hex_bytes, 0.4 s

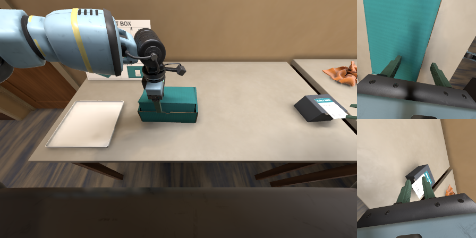R 609 322 255, -7 69 72, 16 -70 69, 28. L -73 355 335, 1 100 5, -4 5 -100, 76. Base. Head 0 55. Camera 479, 0 82 57, 100 0 0

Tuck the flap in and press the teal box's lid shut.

46D8157308117E8593BE97F48358E776580A8004FE800800800800800
